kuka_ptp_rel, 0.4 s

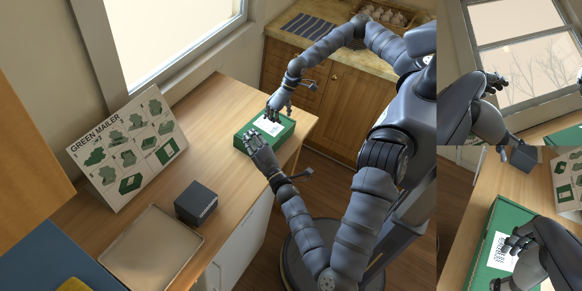R joints 91 36 -106 106 93 -46 -4, 464 -42 1013, -11 -10 -99, 30 95 -13, 42, tips 17 1 124, 22 55 123, 4 60 123, -12 62 120, -28 92 108. L joints -20 57 -20 129 81 25 -29, 446 183 1078, 75 -52 -41, -47 1 -88, 96, tips 16 12 122, 21 -105 123, 4 -106 124, -13 -106 120, -27 -100 105. Torso joints 798. Base. Camera 114 882 1957, 38 -53 -76, -81 -58 0

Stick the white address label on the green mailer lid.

R: PTP_REL {A1 0.56, A2 19.32, A3 0.81, A4 10.53, A5 -3.99, A6 6.30, A7 -0.18}
R: GRIP(96.0)
R: SET_thumb({thumb_x -1.5, thumb_y -26.4, thumb_z -13.7})
R: SET_index({index_x -2.0, index_y 43.7, index_z -6.9})
R: SET_middle({middle_x -0.1, middle_y 36.4, middle_z -3.9})
R: SET_ring({ring_x -0.1, ring_y 36.7, ring_z -5.5})
R: SET_little({little_x -2.6, little_y 22.9, little_z -19.6})
L: PTP_REL {A1 -0.02, A2 0.25, A3 -0.15, A4 -0.25, A5 -0.57, A6 0.37, A7 0.79}
L: SET_thumb({thumb_x -1.1, thumb_y 15.2, thumb_z -11.2})
L: SET_index({index_x 0.0, index_y -13.7, index_z -10.9})
L: SET_middle({middle_x -0.3, middle_y -15.2, middle_z -10.9})
L: SET_ring({ring_x -0.1, ring_y -14.1, ring_z -11.0})
L: SET_little({little_x -2.9, little_y -12.7, little_z -12.3})
SET_torso({t1 0.8})
